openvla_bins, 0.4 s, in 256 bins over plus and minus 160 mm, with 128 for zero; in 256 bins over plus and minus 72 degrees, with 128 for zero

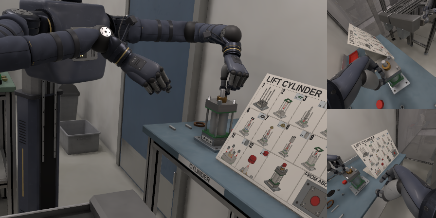R -3 -61 1075, 41 58 70, 73 24 -64, 11, tips 15 28 124, 15 65 125, 6 43 74, -10 40 66, -21 39 59. L 204 -51 1249, -28 94 18, -33 -27 90, 1, tips 14 -35 124, 16 -57 126, 7 -45 62, -10 -42 56, -22 -42 51. Base. Camera 427, 9 -96 -26

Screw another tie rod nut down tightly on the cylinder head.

128 128 128 128 128 128 31 128 128 128 128 128 128 128 128 128 128 128 128 128 128 128 128 126 127 134 71 113 20 128 141 131 126 114 132 128 128 128 128 129 128 128 128 128 128 128 128
